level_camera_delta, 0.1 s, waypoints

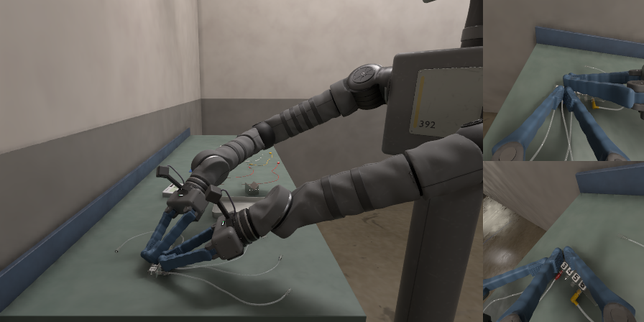R -185 336 510, -42 53 -73, -72 29 63, 3. L -148 338 494, -89 45 4, 5 1 100, 0. Camera 1215, 0 25 97, 100 0 0

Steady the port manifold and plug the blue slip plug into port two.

R514531499505499496502 L494502501500500500500
